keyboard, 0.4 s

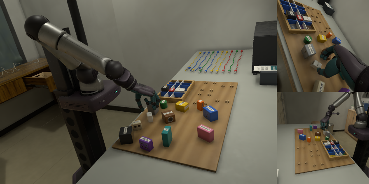R -29 442 830, 0 100 0, 99 0 14, 37, tips 15 21 125, 23 73 125, 6 73 125, -10 40 66, -21 39 60. Base. Camera 1300, -7 40 92, 99 17 0

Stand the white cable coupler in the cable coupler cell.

> a1 f20 e1 x1
